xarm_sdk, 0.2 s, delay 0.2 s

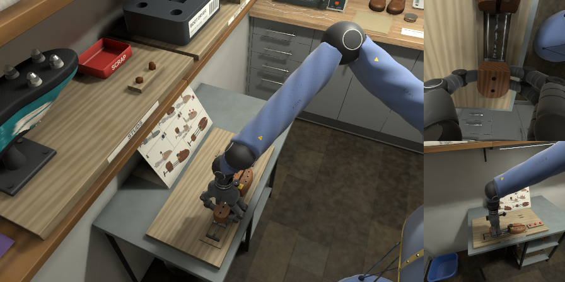R 779 99 80, 1 2 -100, -100 2 -1, 51, tips 0 -39 164, 15 33 162, -15 35 163. Base. Camera 536 659 1150, 29 -60 -74, -91 -41 -3
arm.set_servo_cartesian([778.6, 99.0, 79.8, -179.5, 1.4, -91.0])
arm.set_gripper_position(282)
arm.move_thumb(0.0, -38.9, 163.7)
arm.move_index(15.2, 33.4, 162.0)
arm.move_middle(-15.2, 34.9, 162.5)
base.move(0.0, 0.0, 0.0)

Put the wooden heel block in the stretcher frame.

arm.set_servo_cartesian([778.7, 99.0, 69.9, -179.5, 1.5, -91.0])
arm.set_gripper_position(198)
arm.move_thumb(0.0, -28.6, 160.7)
arm.move_index(15.2, 27.0, 159.8)
arm.move_middle(-15.2, 27.4, 160.2)
base.move(-0.1, 0.1, 0.0)
